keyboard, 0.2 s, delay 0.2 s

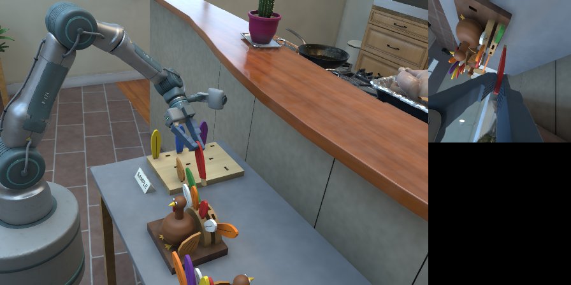R 10 665 1066, 48 59 -65, 80 2 60, 7. Base. Camera 912, 4 52 86, 100 -9 0

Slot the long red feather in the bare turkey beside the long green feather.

> d1 f10 s9 e1 x6
